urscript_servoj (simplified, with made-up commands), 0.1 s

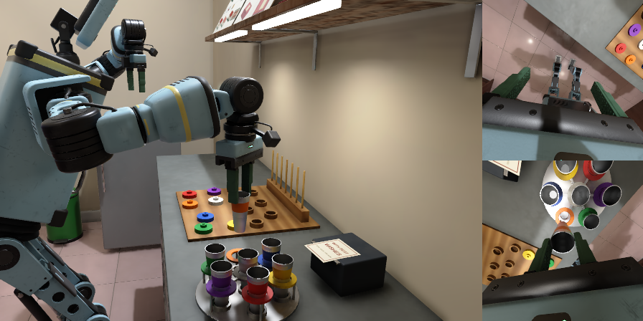R joints 121 105 -85 97 -90 103 -120, 291 -652 189, 1 0 -100, -92 -38 -1, 40. L joints 132 30 -65 113 120 -113 93, 347 114 364, 0 0 -100, 0 -100 0, 110. Torso joints 436. Base. Camera -129 -1251 456, 56 79 -26, 82 -57 1
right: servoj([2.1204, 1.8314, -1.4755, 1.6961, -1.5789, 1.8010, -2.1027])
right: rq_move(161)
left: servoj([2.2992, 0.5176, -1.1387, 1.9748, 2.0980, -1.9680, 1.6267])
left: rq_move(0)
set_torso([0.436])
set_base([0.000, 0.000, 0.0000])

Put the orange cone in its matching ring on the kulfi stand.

right: servoj([2.1162, 1.8367, -1.4713, 1.6811, -1.5819, 1.8008, -2.1146])
right: rq_move(184)
set_base([0.000, 0.000, -0.0001])
